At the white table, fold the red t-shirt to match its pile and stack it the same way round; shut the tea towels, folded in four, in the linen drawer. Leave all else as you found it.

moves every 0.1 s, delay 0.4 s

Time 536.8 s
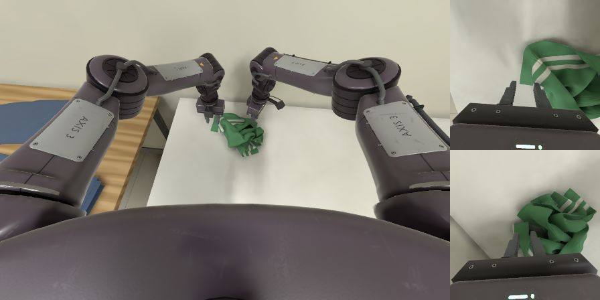C562 R534658374500600500449500414023e565557313 L486659372503600500599497483037e450557313 E500562

R500511498 L499510497
R500509497 L499509498
R500506498 L499507498
R501504498 L500504497
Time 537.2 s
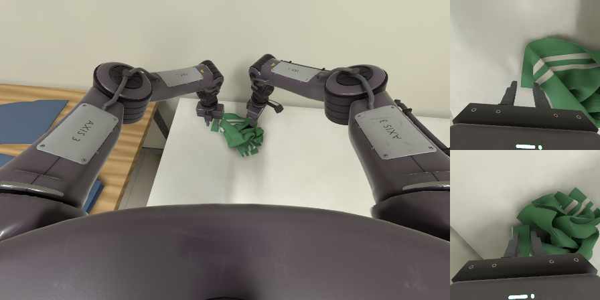C562 R534663374500600500449500414023e562561312 L485665371503600500598497481034e450560312 E500562

hold
L499500497
hold
hold
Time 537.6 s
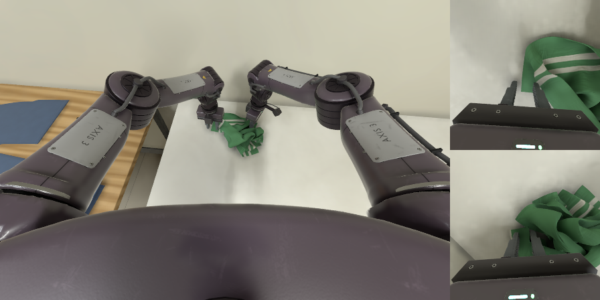C562 R534668374500600500449500414023e560564312 L485670371503600500598497481034e453564311 E500562

R500500497
R500501497500500500497 L499500497500500500494
R500501497500500500496
hold
hold
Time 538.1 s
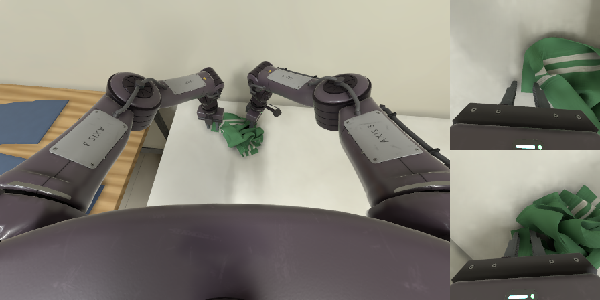C562 R534669374500600500449500414023e559565312 L485670372503600500598497481034e453564311 E500562

hold
hold
R500498498500500500497 L498500497500500500496
R501498498500500500509 L499500497
